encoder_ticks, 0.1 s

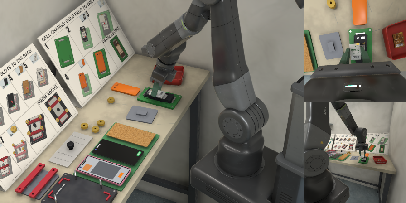R joints 0 24 111 11 29 -26, 459 -43 53, 27 9 -96, 31 -95 0, 33. Torso joints 432. Camera -565 1075 1144, 55 -58 -60, -74 -67 -3
2045,2317,3315,2169,2383,1750,33,432

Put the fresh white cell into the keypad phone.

2078,2336,3309,2177,2373,1722,23,432
